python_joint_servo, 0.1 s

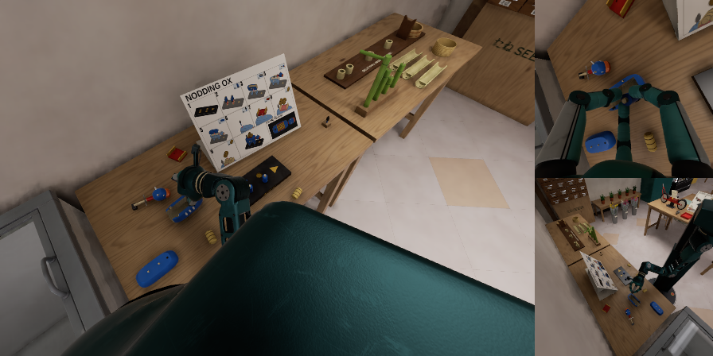R joints 57 5 118 57 -74 124, 434 -270 127, 56 -10 -82, -83 -13 -54, 15, tips 0 -12 149, 15 9 152, -15 9 151. Torso joints 667. Base. Head -64 58. Camera 60 -62 747, 23 -47 -85, -90 -44 0
arm.servo_j([0.993, 0.096, 2.054, 0.999, -1.286, 2.159])
arm.gripper.move(0.015)
arm.move_thumb(0.000, -0.012, 0.149)
arm.move_index(0.015, 0.009, 0.152)
arm.move_middle(-0.015, 0.009, 0.151)
torso.move(0.667)
base.move(0.000, 0.000, 0.000)
head.move(-1.113, 1.013)

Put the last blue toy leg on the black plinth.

arm.servo_j([1.107, 0.112, 2.024, 1.010, -1.281, 2.136])
arm.gripper.move(0.000)
arm.move_thumb(0.000, -0.011, 0.149)
arm.move_index(0.007, 0.004, 0.148)
arm.move_middle(-0.007, 0.004, 0.147)
